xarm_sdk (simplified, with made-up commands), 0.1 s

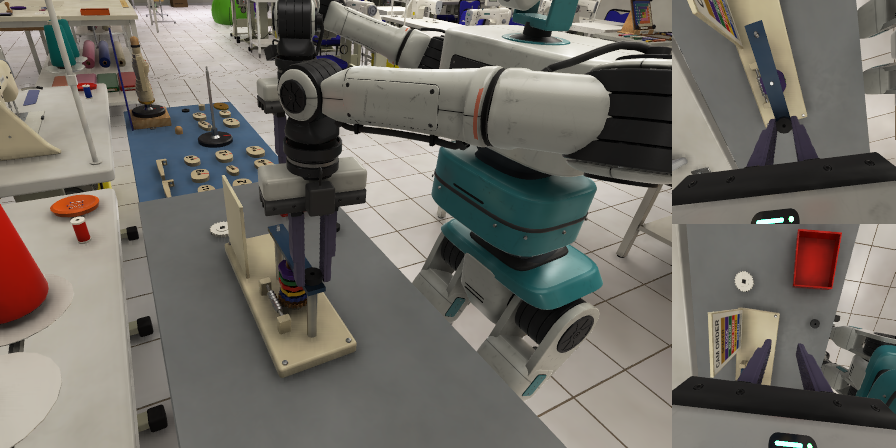R 403 -185 188, 0 1 -100, -100 1 0, 47. L 484 73 148, 0 0 -100, -99 14 0, 27. Base. Camera 673 502 532, -39 -75 -54, -90 44 4
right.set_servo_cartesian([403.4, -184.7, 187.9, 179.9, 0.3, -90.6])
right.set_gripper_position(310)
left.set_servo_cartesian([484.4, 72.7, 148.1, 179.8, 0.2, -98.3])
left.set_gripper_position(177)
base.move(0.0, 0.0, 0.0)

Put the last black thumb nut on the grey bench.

right.set_servo_cartesian([403.2, -184.8, 188.0, 179.9, 0.3, -90.6])
left.set_servo_cartesian([484.2, 71.7, 148.0, 180.3, 0.2, -87.3])
left.set_gripper_position(0)
